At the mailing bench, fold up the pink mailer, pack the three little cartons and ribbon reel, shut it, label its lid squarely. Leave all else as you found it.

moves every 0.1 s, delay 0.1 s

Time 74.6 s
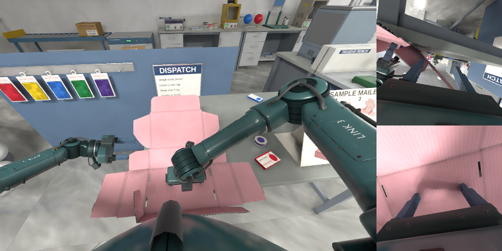C542 R497626314497596527600501509100e564541319 L445615346591531528471500596073e381568265 E494542

L515490479501506491500
L517493482502509488506e504509500
L520496488502509488500e509511507
L523497492501508490500
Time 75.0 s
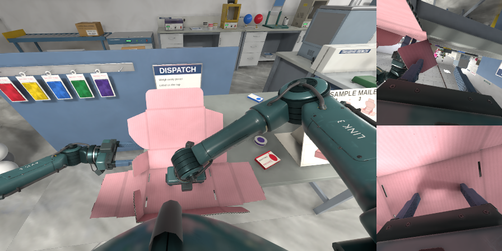C542 R497626314497596527600501509100e564541319 L451611337597517519480501598079e379569260 E494542

L526499494498506492496
L526502495496505495478
L523503494495504496500
L518503492496502497469
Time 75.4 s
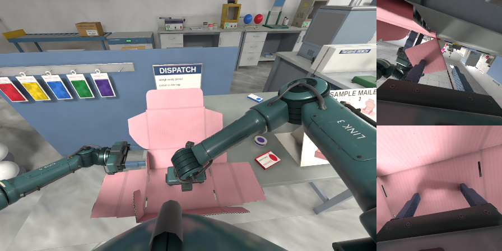C542 R497626314497596527600501509100e564542319 L461610334599508511489504599067e384574264 E494542

L515503491497501498500
L513503491
L511503492
L508503494500500500481
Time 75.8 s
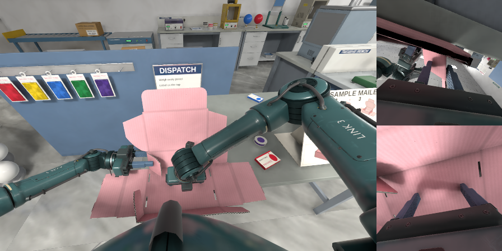C542 R497626314497596527600501509100e564541319 L468611330599505509491509599036e385576264 E494542

L506502497
L505502498500500500490
L503502499500501500491
L501501501500501500491
